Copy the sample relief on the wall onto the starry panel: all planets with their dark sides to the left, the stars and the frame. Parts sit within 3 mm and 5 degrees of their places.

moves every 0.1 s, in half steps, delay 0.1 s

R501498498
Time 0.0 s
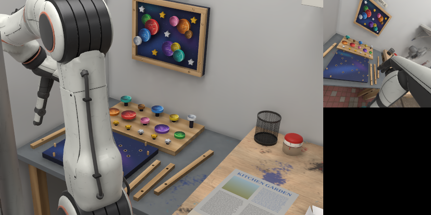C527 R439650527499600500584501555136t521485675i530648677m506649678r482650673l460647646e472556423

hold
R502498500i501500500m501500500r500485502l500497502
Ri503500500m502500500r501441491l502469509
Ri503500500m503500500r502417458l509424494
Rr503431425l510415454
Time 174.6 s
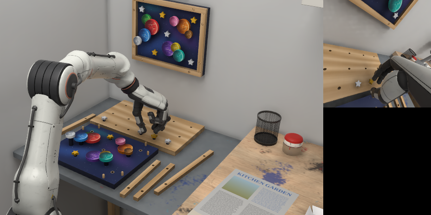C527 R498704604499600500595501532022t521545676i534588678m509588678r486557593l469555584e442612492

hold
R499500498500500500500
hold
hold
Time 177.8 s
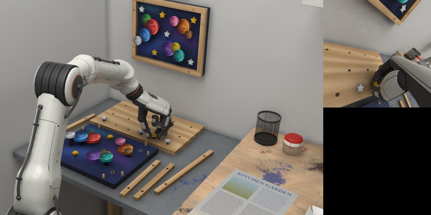C527 R501711608500600500595500531012t521549676i533583678m509583678r486558581l469559574e444616498

R500476500r500502499l500501499
R499476496500498500500
R492472481500494500500
R483466466500488500500
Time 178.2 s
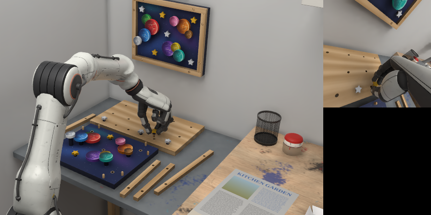C527 R501706607500600500594500533012t521549676i533583678m509583678r486560580l469560573e443614495

R477464455501476502500
R474468450501468502500t501509497r500501499
R476480453500464500500t501510497i499495498m499494498
R481490460498464501500t501511497
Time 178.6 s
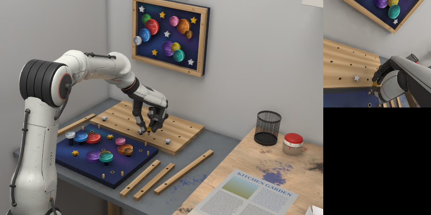C527 R495699597501600501585499553012t522550676i533583678m509583678r486561579l469560572e439608480

R484498464500464503500
R484500467500464503500
R484506467500466503500
R485514472501468502500
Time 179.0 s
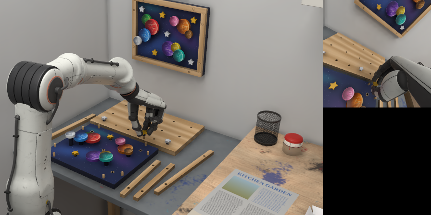C527 R492699591500600500570500572012t522550676i533583678m508583678r486561579l469560572e438606472

R489526478501474502500
R494532485501478502500
R497530490500486503500
R498522494501492502500
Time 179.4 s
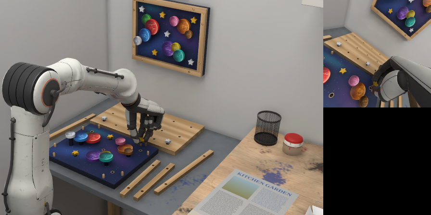C527 R490705587500600500555500584012t522550676i533583678m508583678r486561579l469560572e437605468

R499512498
R500502497500500500500
Rt500507498i500496499m500496498
R499498498
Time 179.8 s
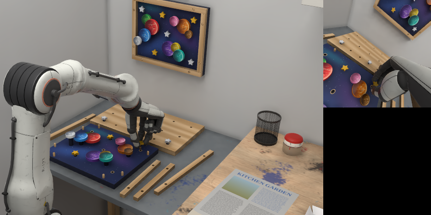C527 R490708587500600500553500585012t522550676i533583678m508583678r486561579l469560572e437605468

R500500500
hold
R502502499
R502504499
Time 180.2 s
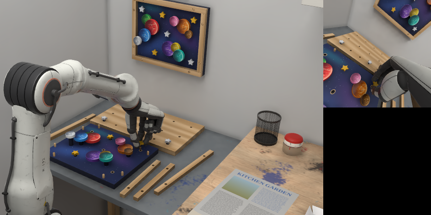C527 R490708587500600500553500585012t521550676i534583678m508583678r486561579l469560572e437605468

hold
R499502498
R499504498
R500504497
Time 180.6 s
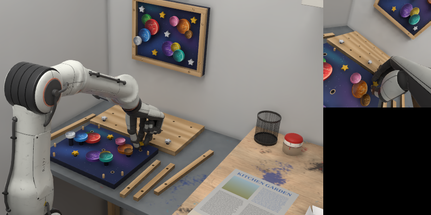C527 R490709587500600500553500585012t521550676i534583678m508583678r486561579l469560572e438605469

R500504497
R500506497
R499508498
R499508498
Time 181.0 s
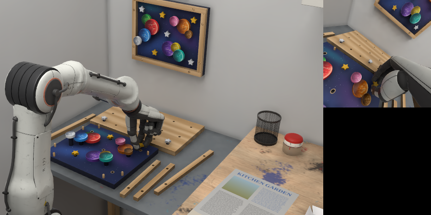C527 R490710587500600500553500585012t521550676i534583678m508583678r486561579l469560572e438605469

R499506498
R500506497
R502506499
hold
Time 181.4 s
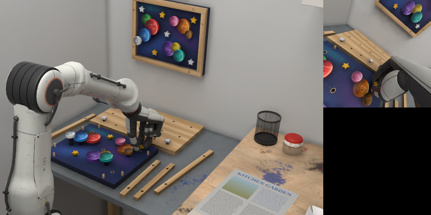C527 R490712587500600500553500585012t521550676i534583678m508583678r486561579l469560572e438605470

R499500498
hold
hold
Rt500505499i499497499m500497499
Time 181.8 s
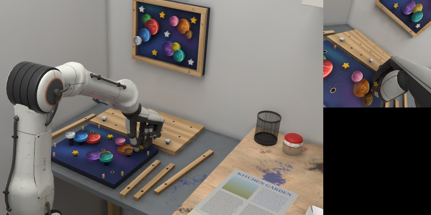C527 R490713587500600500553500585012t521550676i534583678m508583678r486561579l469560572e438605470

Rt500502500i500499500m500499500
Rt500499500i500501500m500501500
Ri500502500
Rt500498500i500502500m500502500
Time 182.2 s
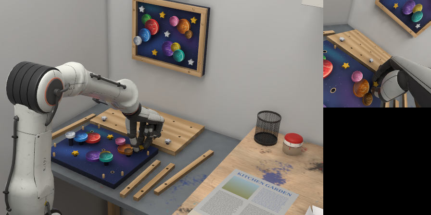C527 R490712587500600500553500585015t521548677i534584678m508584678r486561579l469560572e438605470

Rt500498500i500502500m500502500
hold
Ri500501500m500502500r500499501l500499501
R502496499t500499500i500502500m500503500r500498506l501497504
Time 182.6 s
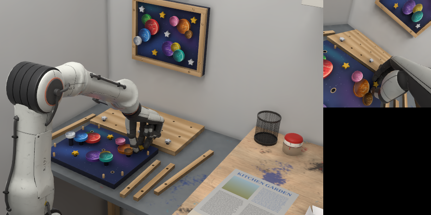C527 R490713587500600500553500585019t521546677i534586678m508586678r486561580l469560572e438605470

Rt500498500i500503500r500498505l502495506
Rr500498509l501498505
Rl500499503
Rr500499506l500500502
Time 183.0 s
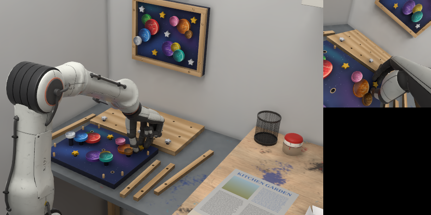C527 R490712587500600500553500585023t521544677i534589678m509589678r486557589l469556579e438605470

R499494498l501500502
R499486498r500500503l501500502
R500478497l500500502
R498474501l500500503
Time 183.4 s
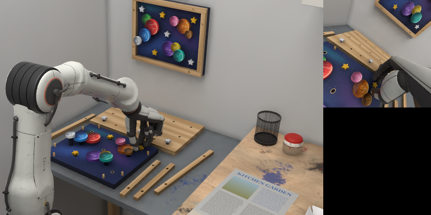C527 R490711587500600500553500585023t521544677i534589678m509589678r486557593l470556581e438605470

R487472517500498500500
R473470534500492500500t501501500l501500502
R455470557500486500500i500499500
R441474576500480500500
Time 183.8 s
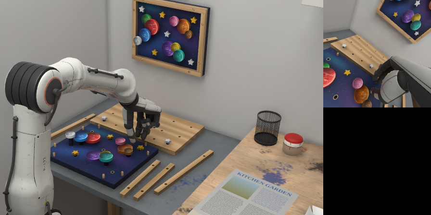C527 R486705592500600500550500587023t521545677i534589678m509589678r486557594l470556584e437605470

R434482587500476500500
R433492585501474502500
R434496584501474502500
R435500584501476502500
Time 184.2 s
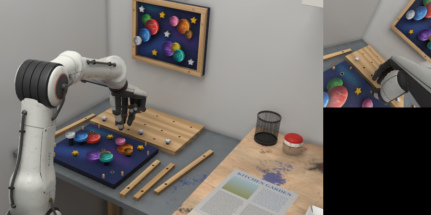C527 R470701613501600499531501595022t522545677i534588678m509589678r486557594l470555584e439609484

R438502579504478502500
R445504571504482502500
R453504561504486502500m500499500
R458504552504488502500
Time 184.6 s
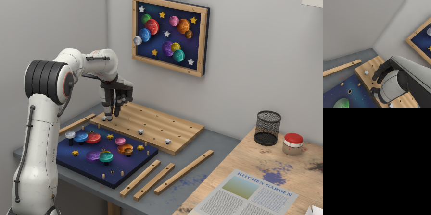C527 R459702627501600499519501598022t522545676i534588678m509589678r486557594l470555584e439613494

R471504535
R482502520503496500500
R493500507
hold
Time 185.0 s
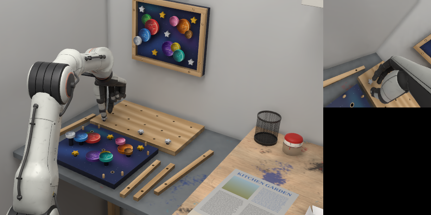C527 R453703635501600499514501599021t522545677i534588678m508588678r486557594l470555584e438617501

hold
hold
R496504505
R494512512
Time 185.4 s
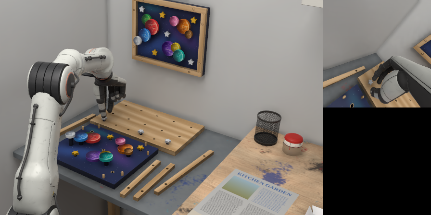C527 R452704635500600500514500599021t522545677i534588678m508588678r486557594l470555584e438617502

R491520519
R491522519501500502500
R494522512
R498522501
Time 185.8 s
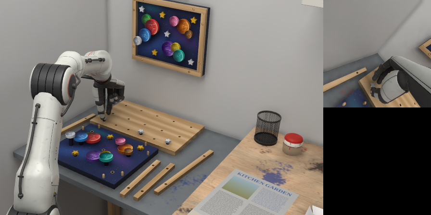C527 R451709639500600500514500599021t522545677i534588678m508588678r486557594l470555584e438620506

R499518496t500504499i499498499m500498499r500500499
R500512497t500501500i500498500m500499500r499500500
Rt500503499i499498499m500498499r500500499
R500500497t500507498i499497499m500497499r500500496l500501497
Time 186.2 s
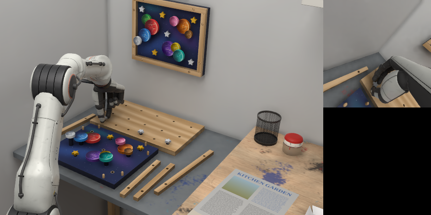C527 R451712639500600500514500599018t522547676i534586678m508587678r486557593l470556584e439620507

R500498497t500500501i500499500m500498500r500500501l500500501
Rt500496501i501502501m500500501
Rt500501500i500501500m501500500r500500502l500500501
Rt501509497i499497499m500496498r500500496l500501497
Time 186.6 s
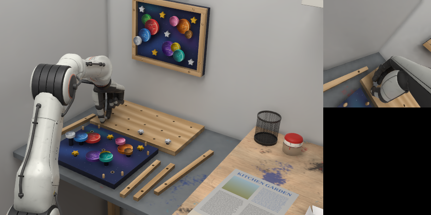C527 R451712639500600500514500599018t522547677i534586678m509585678r486557594l470556585e439620507

Rt501513497i499494499m500494498l501501496
Rt500508498i500496499m500495498r500500496l501501496
Rr500500496l501501497
Rt500508498i499496499r500500496l501501497
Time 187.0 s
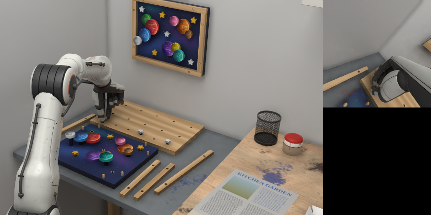C527 R451712639500600500514500599013t522550676i533585677m509584677r486557589l470557580e439620507

Rr500501496l500501497
R500492497r500501496l500501497
R500488497t500509498m499495499r500501496l500501497
R500480497t500510497r500501496l500501497
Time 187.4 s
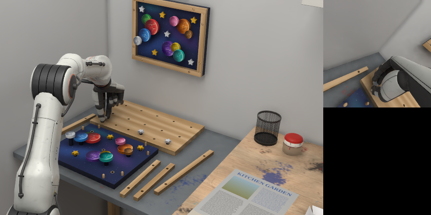C527 R451712639500600500514500599013t522550676i533585678m509584677r486558584l469558576e439620506

R500476497i500495498l500501497
R502474499t500510497m500494498r499502498
R502476496500502500500
R503474483500508500500
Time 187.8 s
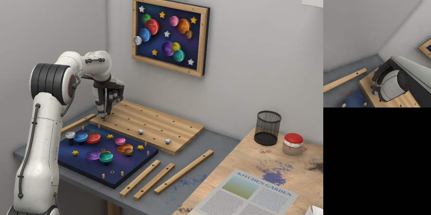C527 R451707639500600500514500599012t522551676i534584677m509584678r486559580l469560573e438620505

R502468469500516500500i499495499r500502499
R505466455500526500500
R507468448499534498500
R506476447499538498500
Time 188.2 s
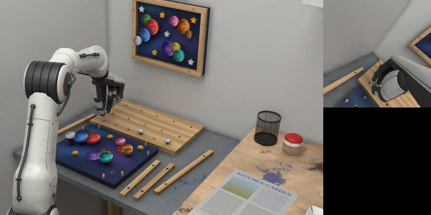C527 R452701632499600501529499596012t522551676i534584678m509584678r486561580l469560572e437616499

R505486452497536500500
R505494455497536500500
R507496455499536498500
R506498457498536497500
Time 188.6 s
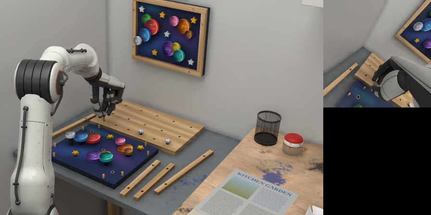C527 R453699622499600501554500584012t522551676i534584678m509584678r486561580l469560572e434611491

R505498455496538498500
R506500457497538500500
R506498457499538498500
R506498457499536498500
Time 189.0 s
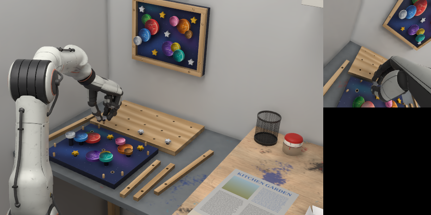C527 R454699613499600501575500566012t522551676i534584678m509584678r486561580l469560572e432610487

R506498457497536500500
R506500457497536500500
R505500455497538500500
R505500455497538500500
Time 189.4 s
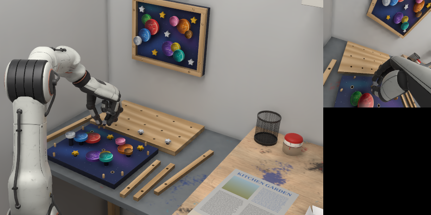C527 R455699604499600502591500543012t522551676i534584678m509584678r486561580l469560572e431609484

R506498457497536500500
R506498457497536500500
R506500457497536500500
R504504460496536501500
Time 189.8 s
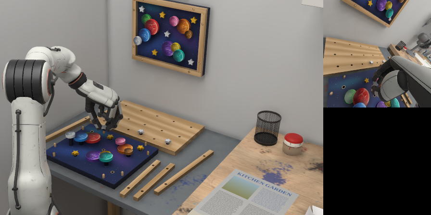C527 R456698595500600502599500516012t522551676i534584678m509584678r486561580l469560572e430608483

R504508465496534501500
R503516470497532500500
R504522475497530500500
R502526482497528500500
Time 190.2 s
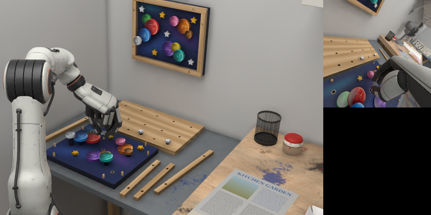C527 R457701588500600501600500491012t522551676i534584678m509584678r486561580l469560572e430609485

R503528488497522500500
R501524492498516501500
R501516494498510501500
R500506497500504500500
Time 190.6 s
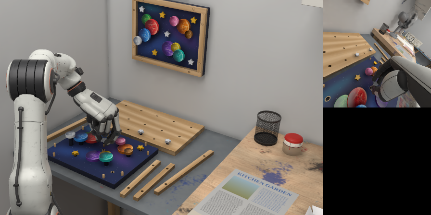C527 R457706586500600500597500476012t522551676i534584678m509584678r486561580l469560572e430611490

hold
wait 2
R498500497
R495502493
R497506495
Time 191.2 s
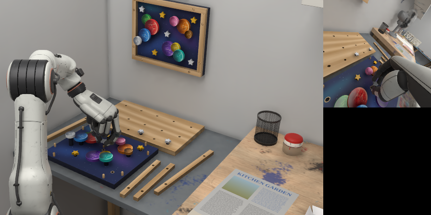C527 R457707586500600500597500475012t522551676i534584678m509584678r486561580l469560572e430611491

R500508497
R500510497
R500506497
R500504497
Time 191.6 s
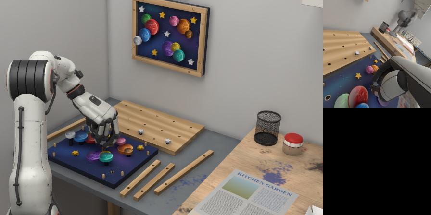C527 R456709586500600500597500476012t522551676i534584678m509584678r486561580l469560572e429611491

R500504497t501510497i498494498m500493497
R500504497
R500506497
R500498497
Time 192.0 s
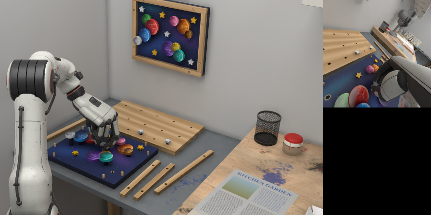C527 R456710586500600500597500475012t522551676i533584677m509583678r486561580l469560572e429612492

hold
hold
hold
hold
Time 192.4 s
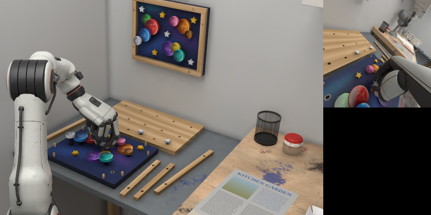C527 R456710586500600500597500475012t522551676i533584677m509583678r486561580l469560572e429612491

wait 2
R500500497
hold
R500502497
R500502497
R500502497
R500504497
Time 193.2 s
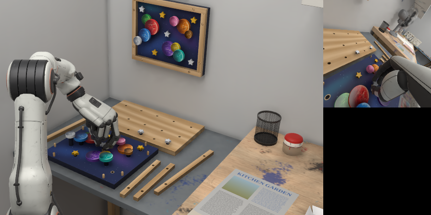C527 R456711586500600500597500475012t522551676i533584677m509583678r486561580l469560572e429612492

R500506497
R500506497
R500506497
R500506497
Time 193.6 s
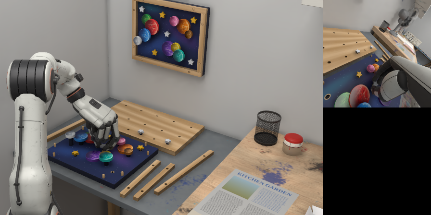C527 R456712586500600500597500476012t522551676i533584677m509583678r486561580l469560572e429612492

hold
hold
Rt500508498i499496499m500495498
R502498499t500503499i500498499m500498499
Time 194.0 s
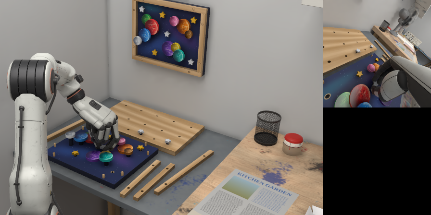C527 R456713586500600500597500475012t522550676i533584677m509583678r486561580l469560572e429612492

Rt500499500i500501500m500501500
Rt500499500
Rt500499500i500502500m500502500
hold
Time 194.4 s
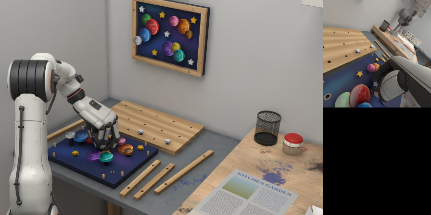C527 R456713586500600500597500475015t522548676i533585677m509584678r486561580l469560572e429612492

Rt500499500i500502500m500502500
Rt500498500i500503500m500502500
Ri500501500m500503500r500500501l500500501
Rt500497500r500500504l500500504
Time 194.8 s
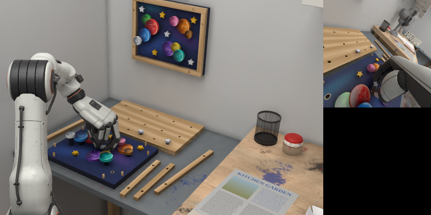C527 R456713586500600500597500475018t522547676i533587677m509587678r486561580l469560572e429612492

R500496497i500500501r500499506l501497507
R500492497m500501500r500498506l501498504
R500486497i500501500l501497506
R500480497r500496506l501498505
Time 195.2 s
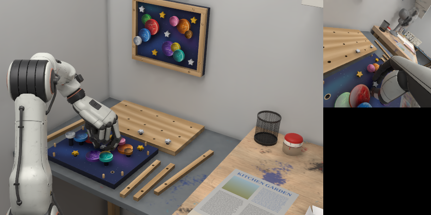C527 R456712586500600500597500475023t522544676i533588678m509589678r486559586l469557578e429612492

R502476499r500497505l501498504
R511472509r500498504l500500503
R525472521i500499500m500499500r500501503
R541472540502502499500t500503500r500501502
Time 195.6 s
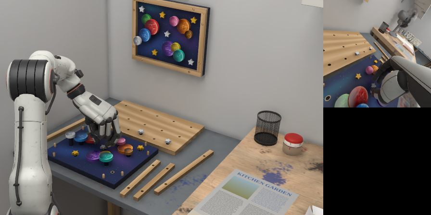C527 R457708587500600500597500475023t522544676i533589678m509589678r486556592l470555584e430611491

R556472554504502499500t499500500
R562482559504502499500l501500500
R566492561506502498500t500499500
R562500559506502498500
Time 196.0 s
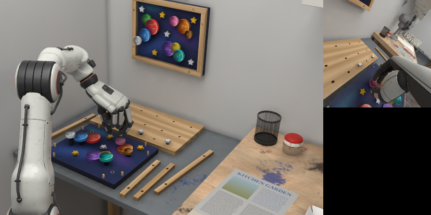C527 R468702598500600502597500474022t521545676i533588678m509588678r486557593l469556585e433615499

R557504555506502498500
R548506547
R538506536
R527502525505500497500
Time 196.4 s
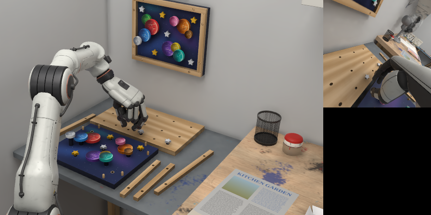C527 R480703610501600504596501473022t521545676i533588678m509588678r486557594l470556585e437623510

R516502516
R506500505
hold
hold
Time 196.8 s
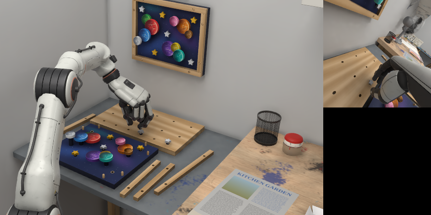C527 R484704614502600505596500473022t521545676i533588678m509588678r486557594l470556585e438625513

R500498497
hold
R507502500
R516508501
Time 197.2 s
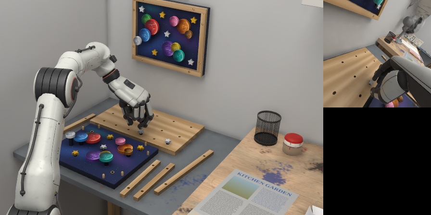C527 R484704614502600506596500473022t521545676i533588678m509588678r486557594l470556585e438625513

R521518502
R522522504501500502500
R514524502
R506522501t500501500i500499500m500498500
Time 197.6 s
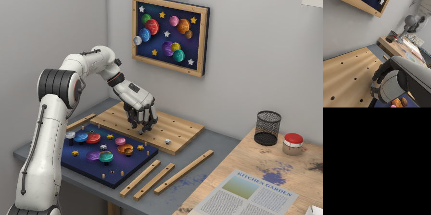C527 R488709616501600506596500472022t521545676i533588678m509588678r486557594l470556585e440627515

R500518497t500502500i500499500m500499500
R500512497t500501500m500499500
R500506497t500503500m500499500
Rt500500501
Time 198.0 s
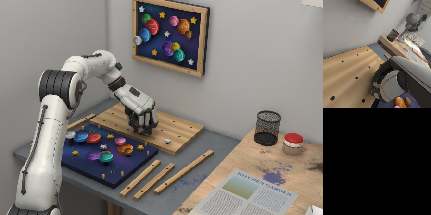C527 R489712616501600506596500472019t521546676i533587678m509587678r486557594l470556585e440628516

Rt500503499i500499500m500498499l500500499
Rt500501500m500498500l500499500
Rt500505500i500496500m500496500
Rt500498500
